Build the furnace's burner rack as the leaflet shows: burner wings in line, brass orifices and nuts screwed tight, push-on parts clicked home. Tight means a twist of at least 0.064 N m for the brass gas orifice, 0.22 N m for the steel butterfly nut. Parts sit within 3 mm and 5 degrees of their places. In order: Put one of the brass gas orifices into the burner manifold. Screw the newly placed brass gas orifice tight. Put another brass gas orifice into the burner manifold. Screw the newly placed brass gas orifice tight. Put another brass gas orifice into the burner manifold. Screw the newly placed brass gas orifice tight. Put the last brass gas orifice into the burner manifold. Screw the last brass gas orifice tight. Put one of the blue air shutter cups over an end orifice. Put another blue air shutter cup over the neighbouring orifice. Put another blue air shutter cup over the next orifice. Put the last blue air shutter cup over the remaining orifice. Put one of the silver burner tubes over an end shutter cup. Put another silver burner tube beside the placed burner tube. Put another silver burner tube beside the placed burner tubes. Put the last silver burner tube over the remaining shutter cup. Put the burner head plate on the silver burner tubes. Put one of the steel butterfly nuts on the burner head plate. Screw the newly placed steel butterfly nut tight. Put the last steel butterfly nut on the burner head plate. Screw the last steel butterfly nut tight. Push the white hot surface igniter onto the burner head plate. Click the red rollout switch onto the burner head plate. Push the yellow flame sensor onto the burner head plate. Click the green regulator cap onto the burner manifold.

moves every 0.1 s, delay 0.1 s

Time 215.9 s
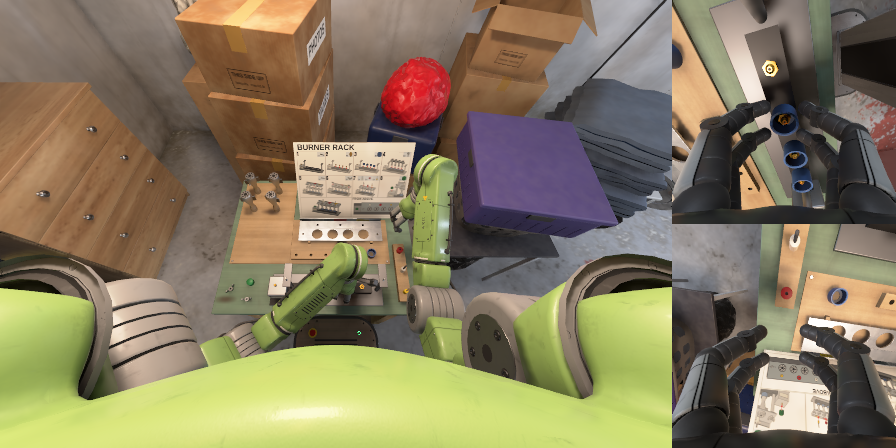C562 R556669341500600500400500498036t519474646i518526647m482526647r482474646e550629266 L507686296500600500473500404030t519523647i518477646m482477646r482523646e448641249 E500562

R472524484500547500500 L482469517500516500500
R472525484500547501500 L473474526500523500500
R472525484500547501500 L467483532500529501500e503482502
R473524484500545501500 L464489536500533501500e504483504
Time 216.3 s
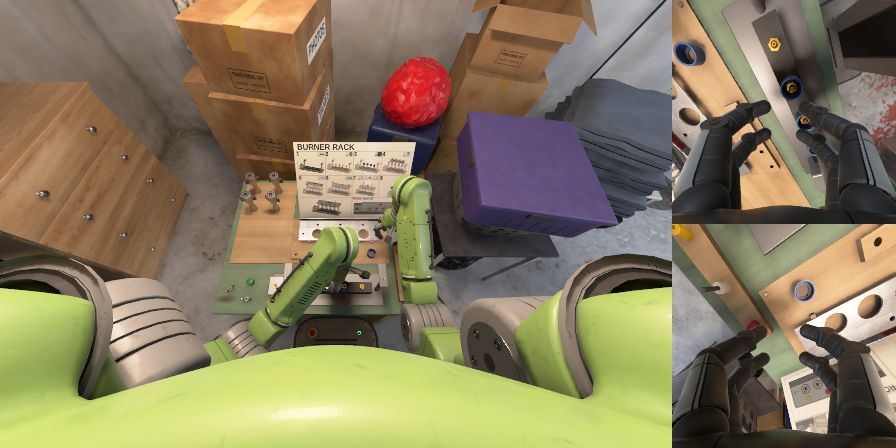C562 R544680335500600500422500563036t519474646i518526647m482526647r482474646e549638260 L498675306501600500448500415030t519523647i518477646m482477646r482523646e450635250 E500562

R477521486500541500500 L463492536501534501500e505486507
R483516489500532500500 L461493535501534501500e505488509
R488509493501521501500 L461493534501533501500e504488513
R493505495501512501500e501502496 L460493533501534501500e503487515
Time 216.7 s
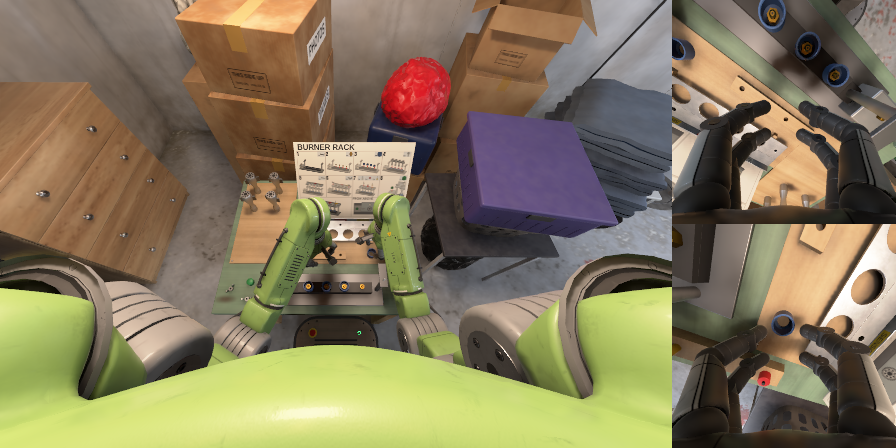C562 R535688330501600500467500594036t519474646i518526647m482526647r482474646e549641255 L482672321501600500413501451030t519523647i518477646m482477646r482523646e452629254 E500562

R496503496500507500500 L459493531501534501500
L457493529501534501500
R500500499 L456492527501534501500
L455492526501534501500
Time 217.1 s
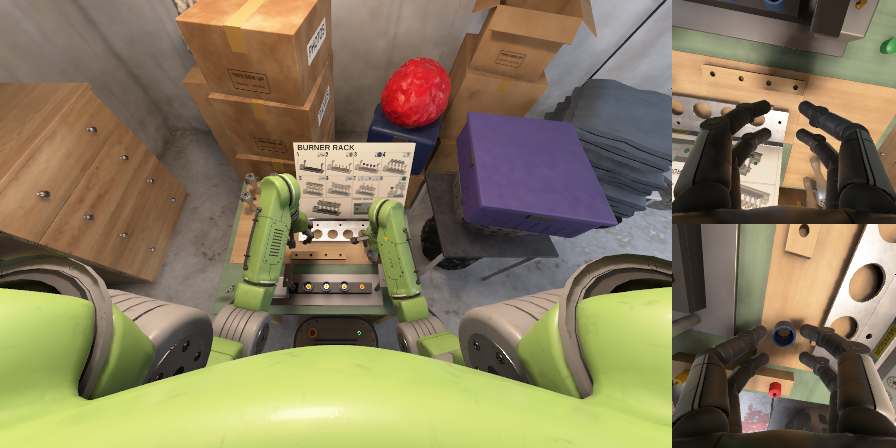C562 R534690329501600500475500597036t519474646i518526647m482526647r482474646e549642254 L464669335501600500400501500030t519523647i518477646m482477646r482523646e452624262 E500562

L454493524501534501500
L453492523501534501500
L452492522501534501500
L453492521501534501500
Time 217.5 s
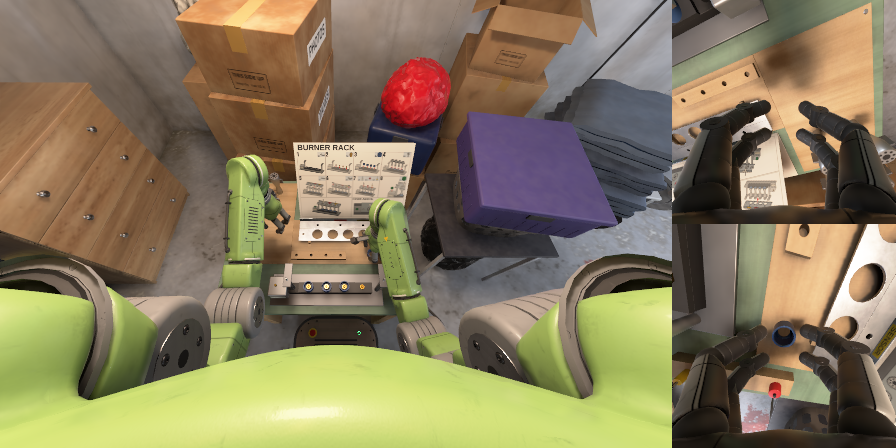C562 R534690329500600500475500597036t519474646i518526647m482526647r482474646e549642254 L443666346501600500413501550030t519523647i518477646m482477646r482523646e448618272 E500562

L452492520501533501500
L454493519501532501500
L458493517501529501500
L469495512501522501500
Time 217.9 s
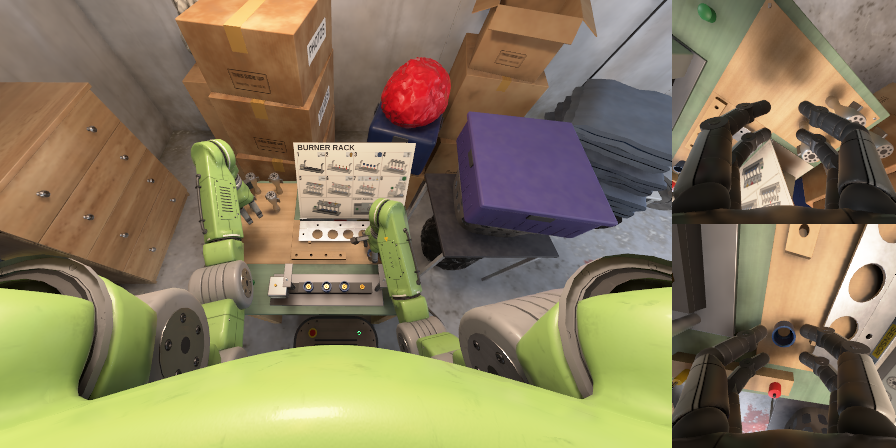C562 R534690328500600500475500597036t519474646i518526647m482526647r482474646e549642254 L423663354501600500447501585030t519523647i518477646m482477646r482523646e442612282 E500562

L479496507501515501500
L488497504501509501500
L494497502501505501500
L498499500
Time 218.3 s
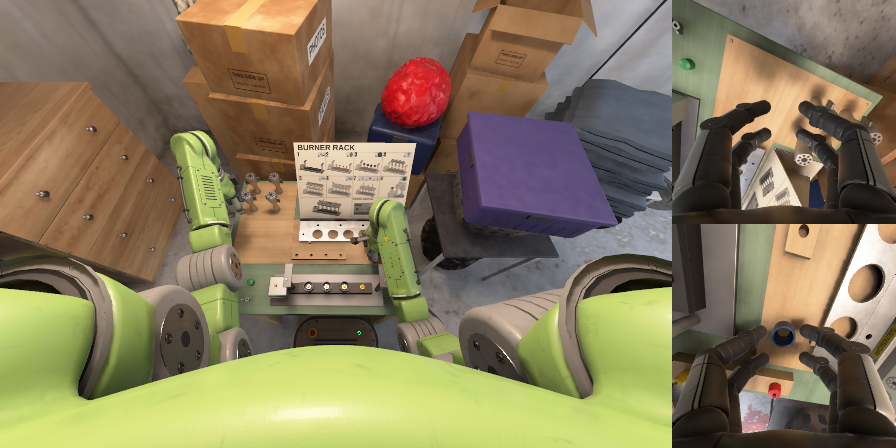C562 R534690328500600500475500597036t519474646i518526647m482526647r482474646e549642254 L415662358501600500465500594030t519523647i518477646m482477646r482523646e439610285 E500562

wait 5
R501500499 L501499499
hold
hold
L501499499
